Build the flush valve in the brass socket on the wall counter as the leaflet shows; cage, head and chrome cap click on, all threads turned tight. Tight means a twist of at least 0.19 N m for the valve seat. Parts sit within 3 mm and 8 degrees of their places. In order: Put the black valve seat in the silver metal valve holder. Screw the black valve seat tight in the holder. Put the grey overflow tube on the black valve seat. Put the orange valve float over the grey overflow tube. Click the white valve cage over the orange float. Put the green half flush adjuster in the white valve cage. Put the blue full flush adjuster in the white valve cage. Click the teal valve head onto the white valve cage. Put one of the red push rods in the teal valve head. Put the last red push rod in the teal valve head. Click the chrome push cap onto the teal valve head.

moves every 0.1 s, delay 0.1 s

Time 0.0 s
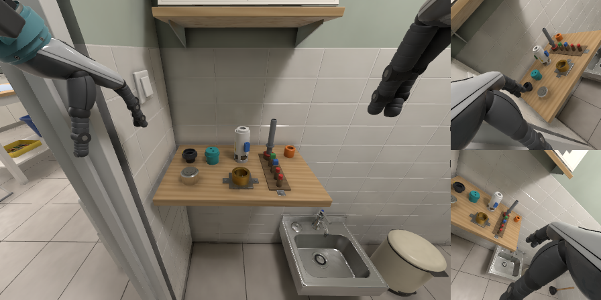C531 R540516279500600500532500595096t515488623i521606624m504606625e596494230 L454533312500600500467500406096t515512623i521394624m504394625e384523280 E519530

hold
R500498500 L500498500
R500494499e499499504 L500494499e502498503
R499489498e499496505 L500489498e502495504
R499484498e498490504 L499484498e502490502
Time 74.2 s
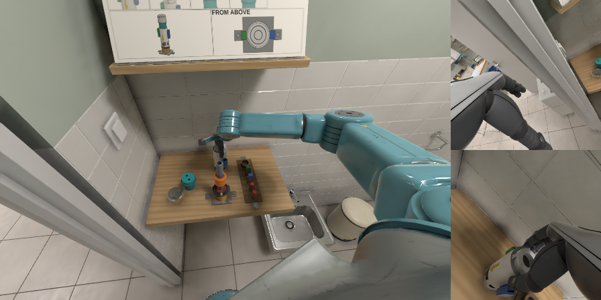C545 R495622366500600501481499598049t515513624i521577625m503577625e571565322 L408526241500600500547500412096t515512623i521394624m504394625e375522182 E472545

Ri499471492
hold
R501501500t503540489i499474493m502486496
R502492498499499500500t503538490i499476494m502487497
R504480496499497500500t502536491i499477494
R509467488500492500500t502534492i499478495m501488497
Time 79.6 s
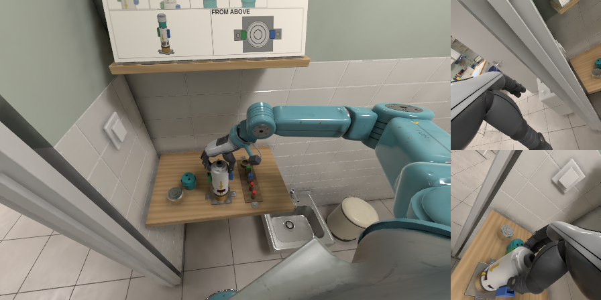C545 R495609331500600502402499521049t515511624i521576625m504575625e590558317 L408526241500600500547500412096t515512623i521394624m504394625e375521182 E472545

R501498500
R501497500
Rt503542488i499474493m501486496
Rt503539490i499475494m501487496
Rt503537491i499477494
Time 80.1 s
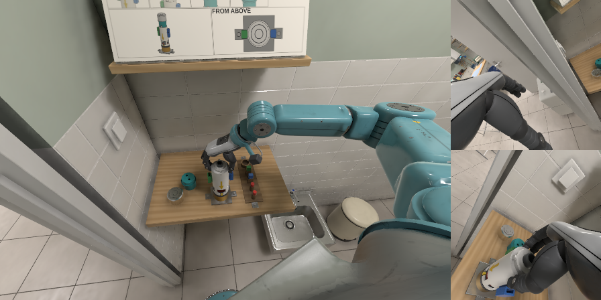C546 R495609331500600501402500521049t515512624i521576625m504576625e591557316 L408526241500600500547500412096t515512623i521394624m504394625e375521182 E472545

R500500500t502536492m501488497
Ri499477494
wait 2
R500499500t502531494i499480496m500489497
R500498500500499500500t500513499i499492499m500495499
Rt500499500i500501500m500501500
R500496500t500499500i500501500
R501486500t500499500i500502500m500502500
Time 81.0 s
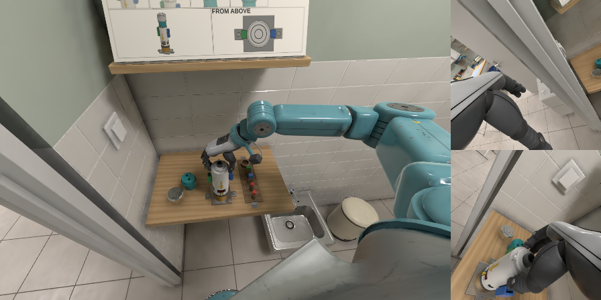C546 R495609331500600502402499520052t516510625i521577626m504576626e591557316 L408526241500600500547500412096t515512623i521394624m504394625e375521182 E472545

R501475500499500500500t500499500i500502500m500502500
R500472500t500496500i500504500m500504500
R500474500499501500500t500494500i500509500m500509500
R500485500t500493500i500510500m500511500
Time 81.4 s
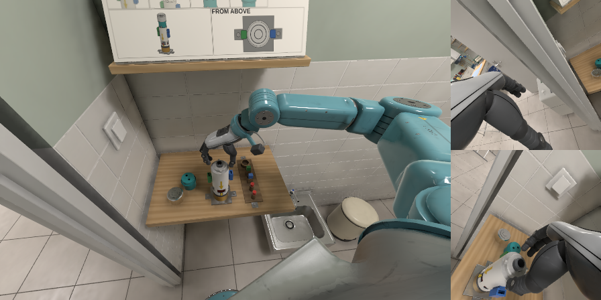C546 R495601331499600501402499521055t516509625i522579626m504579626e591554317 L408526241500600500547500412096t515512623i521394624m504394625e375521182 E472545

R500495500t499496500
Rt499499500
hold
Rt500501500
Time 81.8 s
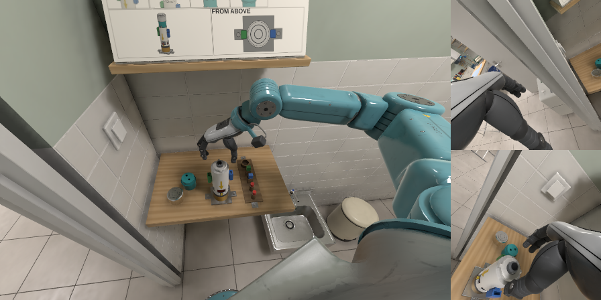C546 R495596331500600500402500521072t515503625i522590626m504590626e591553317 L408526241500600500547500412096t515512623i521394624m504394625e375521182 E472545

Rt500499500i499503500m500495499
Rt500494500i497508500m501477491
Rt500489499i495512499m502458469
Rt500487499i495512498m502461455
Rm502477463
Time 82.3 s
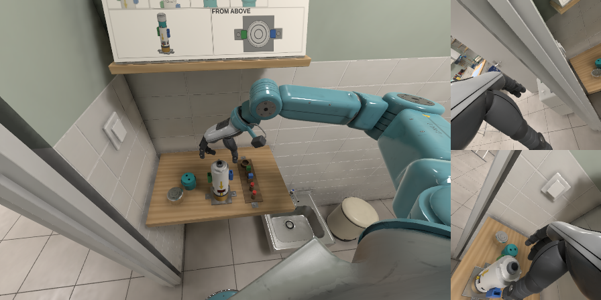C546 R495596331500600500402500521068t515495624i518600625m504557607e591553317 L408526241500600500547500412096t515512623i521394624m504394625e375521182 E472545

hold
Rm500498493
Rm500500495
hold
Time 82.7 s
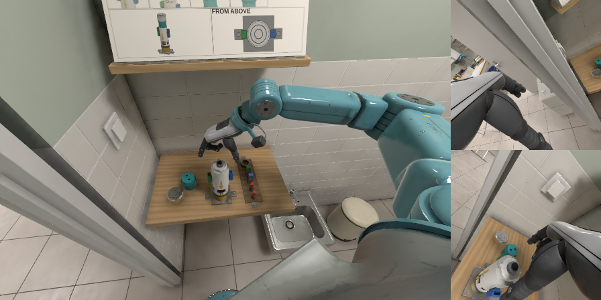C546 R495596331500600500402500521071t515488623i516605624m506543577e591553317 L408526241500600500547500412096t515512623i521394624m504394625e375521182 E472545

hold
hold
R510495503500502500500t500506501i499493501
R522492507500504500500t500512501i499487501
R535499512500505500500t500515501i499484501
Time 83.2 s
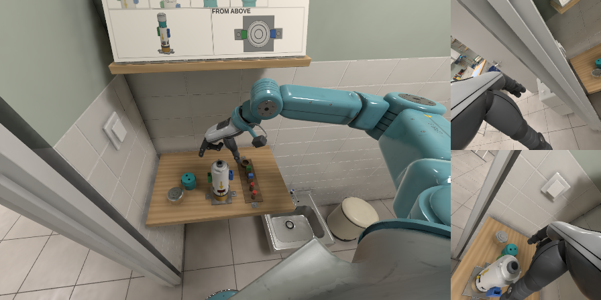C546 R497595331500600500403500522069t515489623i515604624m506544575e592552316 L408526241500600500547500412096t515512623i521394624m504394625e375521182 E472545

R542510518500504500500t500513500i500486500
R539524523499499500500t500512500i500487500
R531535526499493500500t500513500i500488500
R523542527500489499500t500506500i500495500
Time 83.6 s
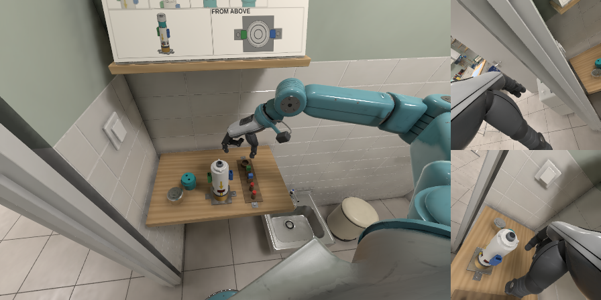C545 R513599339499600500403499526043t515506624i515585625m506544575e604550308 L408526241500600500547500412096t515512623i521394624m504394625e375521182 E472545

R518546526500486499500t501519498i502483498m500500497
R515548524500483500500t500501500i500498500m501500500
R513545523501483500500t500502500m500500501e483517510
R510536518501486500500
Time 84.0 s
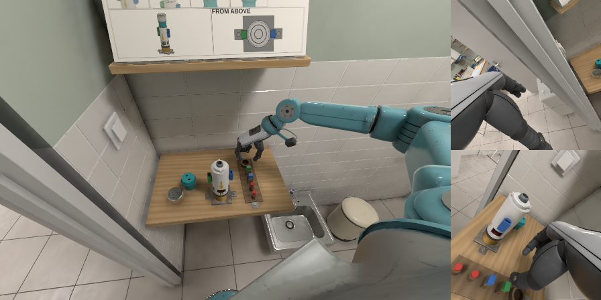C546 R522618349500600499400500506021t515521624i516571624m506544573e601556309 L408526241500600500547500412096t515512623i521394624m504394625e375521182 E472545

R507525513501490500500
R504514507
hold
hold
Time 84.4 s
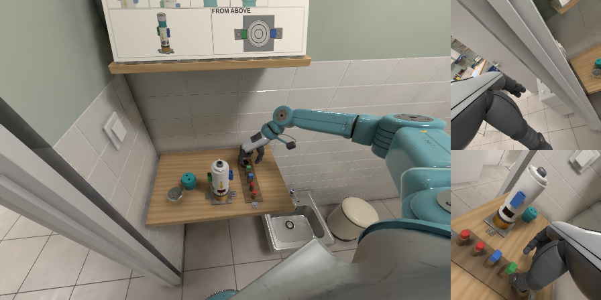C546 R525630355499600499400499491028t515517624i515576625m506544575e596561312 L408526241500600500547500412096t515512623i521394624m504394625e375521182 E472545

hold
R500508501t500504500i500495500
R501517501500499499500
R500520500t500504500
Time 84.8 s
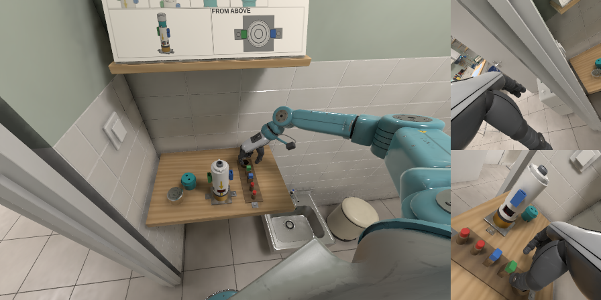C546 R525630356500600500400500491028t515517624i515576625m506544575e595562312 L408526241500600500547500412096t515512623i521394624m504394625e375521182 E472545

R500517501t500504500i500496500
R500510500t500504500i500496500
R500503500t500504500i500496500
Rt500504500i500496500
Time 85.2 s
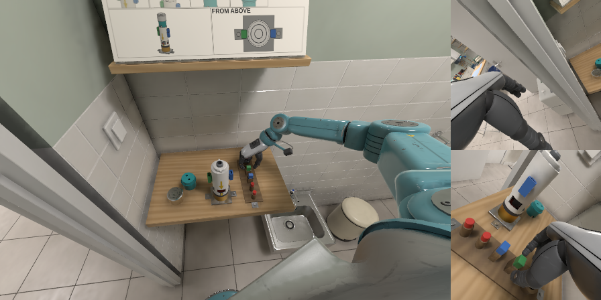C546 R525638356500600500400500490019t515523624i515570625m506544575e593565312 L408526241500600500547500412096t515512623i521394624m504394625e375521182 E472545

Rt500504500i500496500
Rt500504500i500496500
Rt500504500i500495500
Rt500504500i500495500
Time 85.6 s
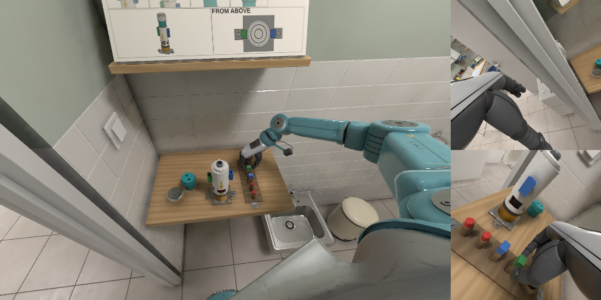C546 R525638356501600500400500491013t515527624i515566625m506544575e593565312 L408526241500600500547500412096t515512623i521394624m504394625e375521182 E472545

Rt499504500i500495500
Rt499504500i500495500
Rt500505500i500499500
Rt501505498i501494498m500500499
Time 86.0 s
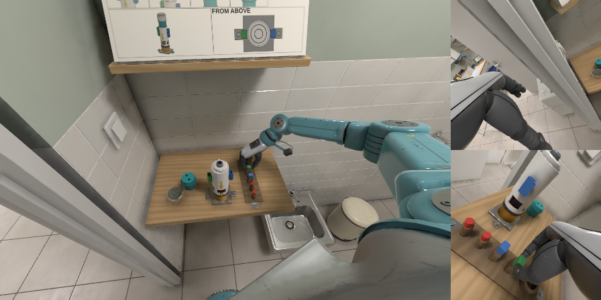C546 R525638356500600500400500491007t515531625i515562626m506544575e593565312 L408526241500600500547500412096t515512623i521394624m504394625e375521182 E472545

Rt501510497i502489496m500500497
Rt502515495i503483494
Rm500500497
R500499500m500500497
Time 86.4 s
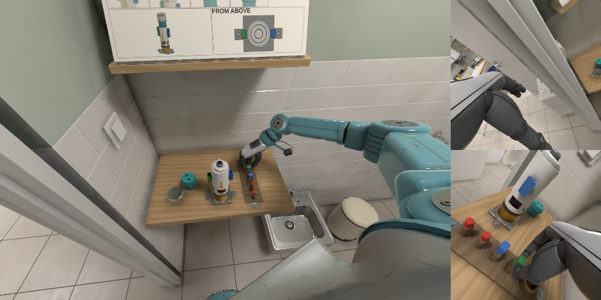C546 R525638356500600500400500491005t515532624i516560625m506544573e593565312 L408526241500600500547500412096t515512623i521394624m504394625e375521182 E472545

R500491500t501515495m500500497
R500482500501501501500m500500497
R498475500
R495472499500503500500m500500497
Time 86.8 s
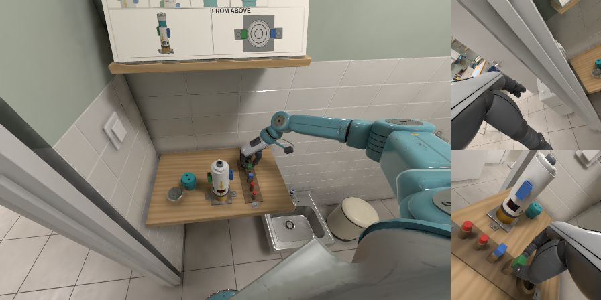C546 R525636356500600500400500491005t515533624i516560625m506544570e595563312 L408526241500600500547500412096t515512623i521394624m504394625e375521182 E472545

R485472498500509500500
R475475496500515500500
R470477495500518500500t502515495m500500497e497489505
R469477495499519500500
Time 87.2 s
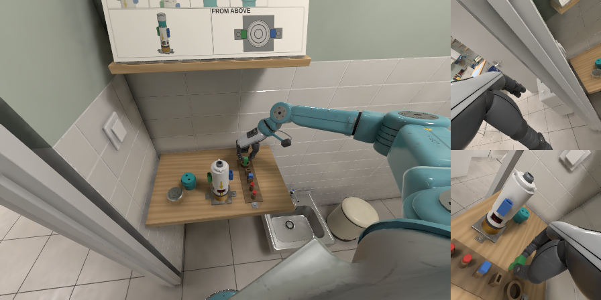C546 R519623355500600501400500504004t515533624i516560625m506544567e596559312 L408526241500600500547500412096t515512623i521394624m504394625e375521182 E472545

R469477495499519501500
R470479495500520501500m500501498
R471480494500520500500
R472480494500520500500
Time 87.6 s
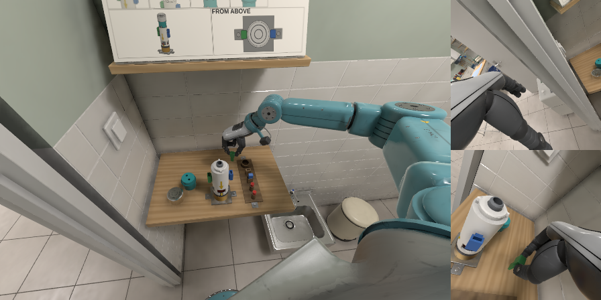C546 R507614353500600500404500528004t515533624i516560625m506544564e593556315 L408526241500600500547500412096t515512623i521394624m504394625e375521182 E472545

R473481493500519500500
R475483492500519500500
R477485491500520500500
R479486490500520501500
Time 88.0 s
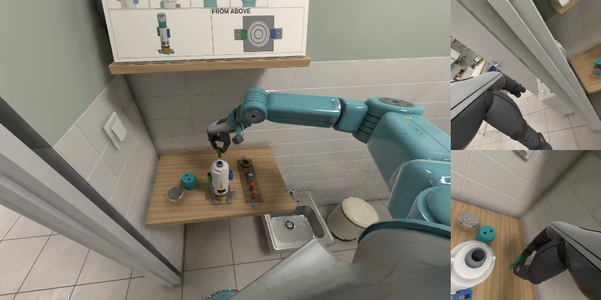C546 R495606350501600500416500554005t516533624i516560625m506545563e585556320 L408526241500600500547500412096t515512623i521394624m504394625e375521182 E472545

R482488488500520501500
R484491486500519500500e475499509
R487494485500519500500
R491496483500519500500
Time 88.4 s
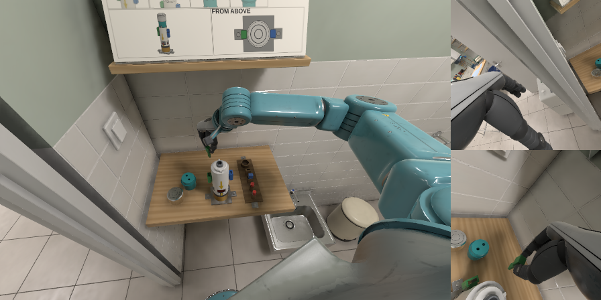C546 R487601346500600500436499577005t516533624i516560625m506545563e575556323 L408526241500600500547500412096t515512623i521394624m504394625e375521182 E472545

R495498482500519500500
R499501481500520499500
R503504480500519499500
R506505481500518500500
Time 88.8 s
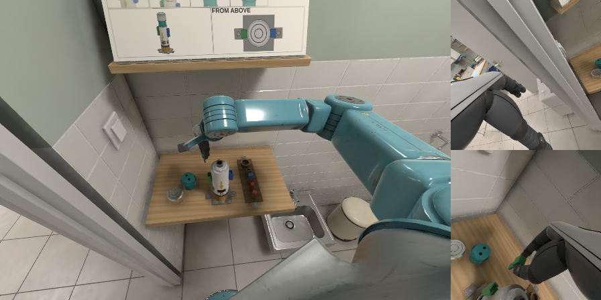C546 R484599337500600501464499593005t516533624i516560625m506545563e565558325 L408525241500600500547500412096t515512623i521394624m504394625e375521182 E472545

R508506484499515500500
R507505488499510499500
R504503494500505499500
hold
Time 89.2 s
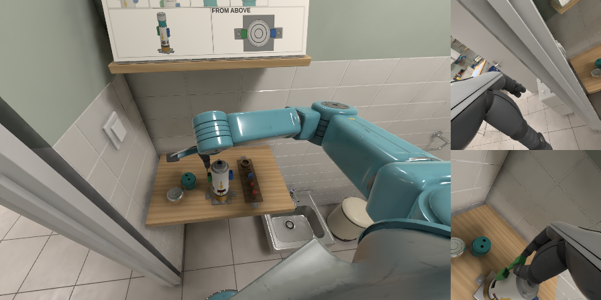C546 R486601330500600500485500599005t516533624i516560625m506545563e561561325 L408526241500600500547500412096t515512623i521394624m504394625e375521182 E472545

hold
hold
R500507499499502500500
R501513499498504500500
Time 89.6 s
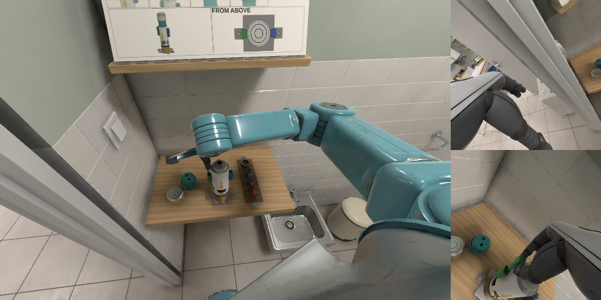C546 R487602330500600500487500599005t516533624i516560625m506545563e560562325 L408526241500600500547500412096t515512623i521394624m504394625e375521182 E472545

R501517499499503500500e501505498
R500517500
R501516500
R500514500
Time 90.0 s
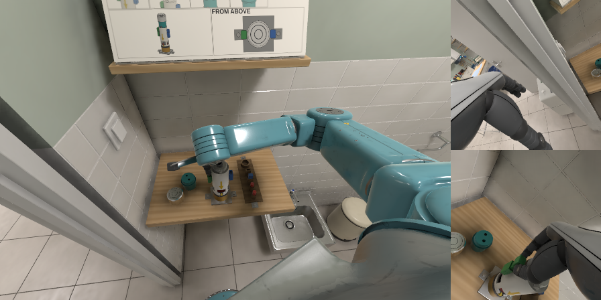C546 R487609330500600499490501600005t516533624i516560625m506545563e560564324 L408526241500600500547500412096t515512623i521394624m504394625e375521182 E472545

R500509500
hold
hold
hold
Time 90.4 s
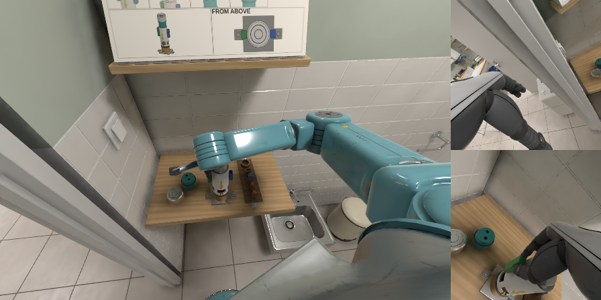C546 R487612330500600499490501600005t515533624i516560625m506545563e561566324 L408526241500600500547500412096t515512623i521394624m504394625e375521182 E472545

Rt502508498i501492498
Rt500501500i500499500
R500500500500499500500t500499500i500501500
R500498500t500498500i500501500
R500488500t500498500i500502500
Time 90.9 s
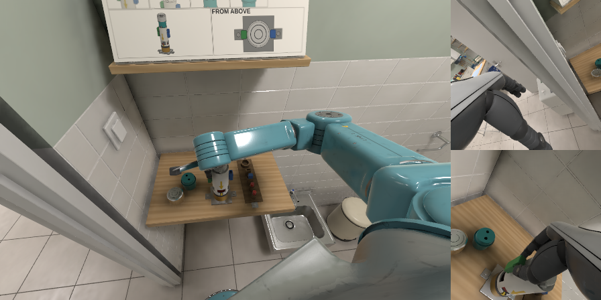C546 R487612330500600499489501599008t515531624i516562626m506545563e561566324 L408526241500600500547500412096t515512623i521394624m504394625e375521182 E472545

R500476500500499500500t500497500i500502500
R504464501500496500500t500492500i500509500m500498503
R508459503500493500500t500488500i500513500m500499504e512476505
R513468505500489500500i499511500m500499508
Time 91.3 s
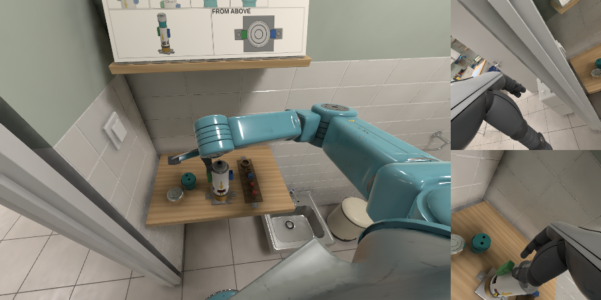C546 R488603330500600499487501599012t515528624i516565626m506545563e562562325 L408526241500600500547500412096t515512623i521394624m504394625e375521182 E472545

R517482506500484500500m500499507
R520493508499482500500m500500506
R521500509499481501500m500500504
R521505509500481501500
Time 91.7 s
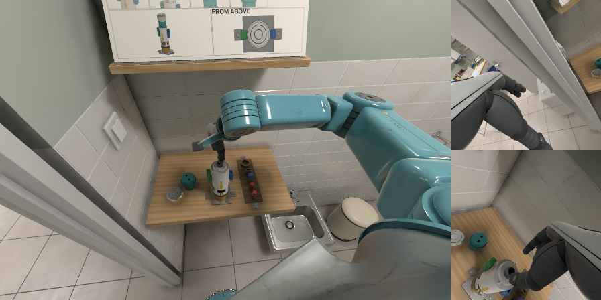C546 R496593333500600499463501593027t515518624i515576626m506543572e575555324 L408526241500600500547500412096t515512623i521394624m504394625e375521182 E472545

R520508509500481501500
R519511509500481500500
R518513509500481500500
R517516509500481500500
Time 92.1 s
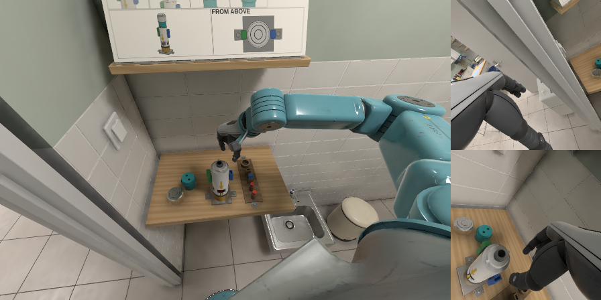C546 R504597337500600499438501578027t515518624i515576626m506543574e591554317 L408526241500600500547500412096t515512623i521394624m504394625e375521182 E472545

R517518509500481501500
R516519508500481501500
R515520507500481500500
R515521507500481500500
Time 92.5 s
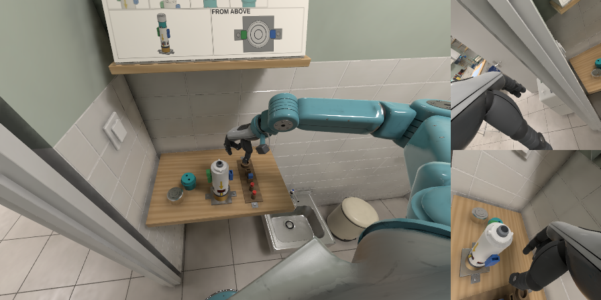C546 R511605340500600499418500557027t515518624i515576626m506543574e601552310 L408526241500600500547500412096t515512623i521394624m504394625e375521182 E472545

R515522506500481500500
R514523506500481500500
R514524505500481500500
R513524505501480500500
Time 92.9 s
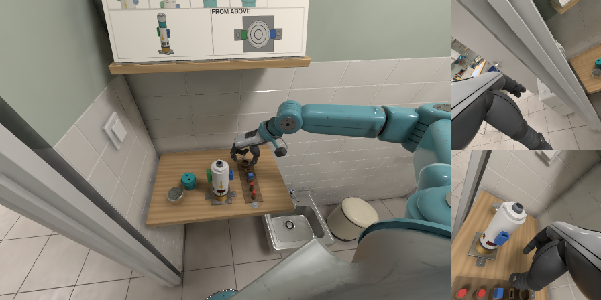C546 R517615343500600499405501532027t515518624i515576626m506543574e604553307 L408526241500600500547500412096t515512623i521394624m504394625e375521182 E472545

R513524505501480500500
R514525505500481500500
R513524504500482500500
R510519503500485500500
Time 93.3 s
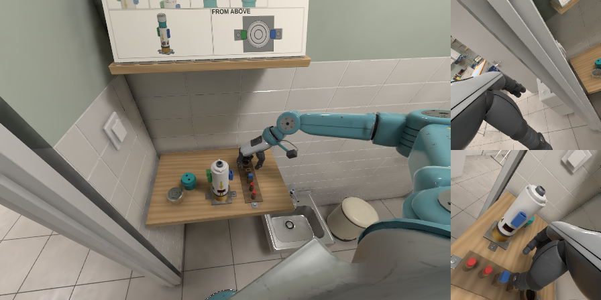C546 R523626345500600499400500504027t515518624i515576626m506543574e603556307 L408526241500600500547500412096t515512623i521394624m504394625e375521182 E472545

R507513503500489500500
R504507501501494500500
hold
hold
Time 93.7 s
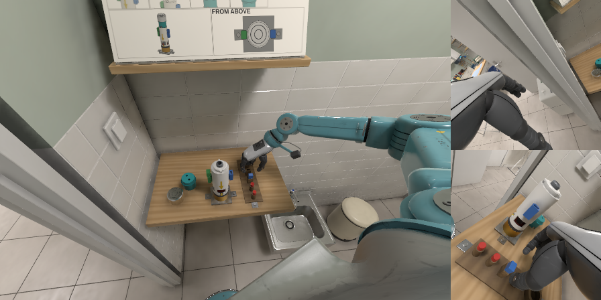C546 R526630346500600500400500491027t515518624i515576626m506543574e601559308 L408526241500600500547500412096t515512623i521394624m504394625e375521182 E472545

hold
R500509501t500503500i500496500e497500503
R500517502t500505500i500494500
R500519502t500505500i500493500
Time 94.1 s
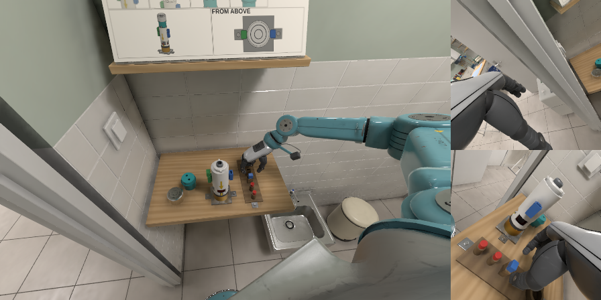C546 R526633346500600500400500491025t515519624i515574626m506543574e601558309 L408526241500600500547500412096t515512623i521394624m504394625e375521182 E472545

R501518500t500505500i500493500
R501511499t500504500i500493500
Rt500504500i500493500
Rt500504500i501493500
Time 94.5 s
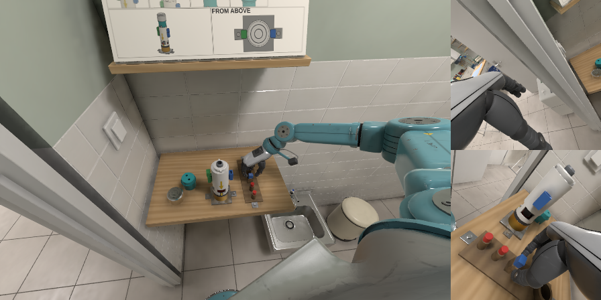C546 R526638346500600500400500491016t515524624i515567626m506543574e599561309 L408526241500600500547500412096t515512623i521394624m504394625e375521182 E472545

Rt500504500i501493500
Rt500505500i501493500
Rt500505500i500499499
Rt500505500
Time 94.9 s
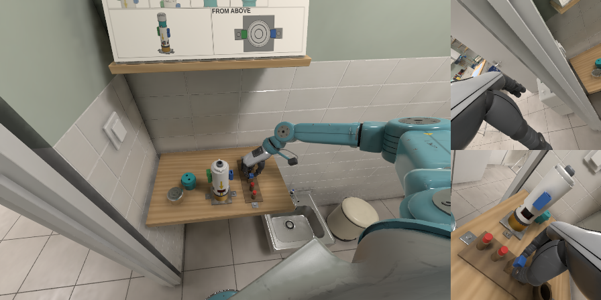C546 R526638346500600500400500491009t516528625i516561627m506543574e599561309 L408526241500600500547500412096t515512623i521394624m504394625e375521182 E472545

Rt499501500i500495499
Rt500505498i501488497m500500499
Rt501511496i503482495m500500497
Rt502515495i504479493
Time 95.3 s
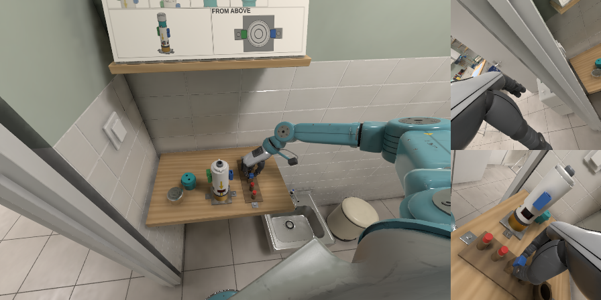C546 R526638346500600500400500491006t515531624i515560626m506543574e599561309 L408526241500600500547500412096t515512623i521394624m504394625e375521182 E472545

Ri503481493m500500497
Rm500500497
Rm500500497
R501499501500500499500m500500497
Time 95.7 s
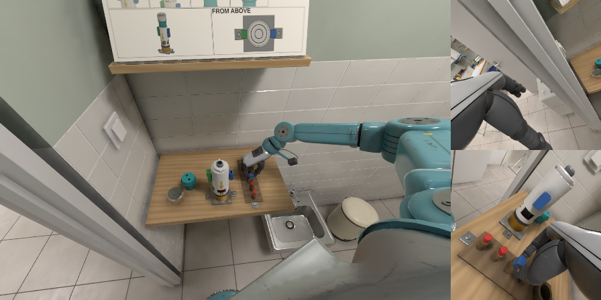C546 R526638346500600500400500491005t516531624i516559626m506543570e599561309 L408526241500600500547500412096t515512623i521394624m504394625e375521182 E472545

R501491501
R501482500m500500497
R500474499500502500500
R499471499500504500500
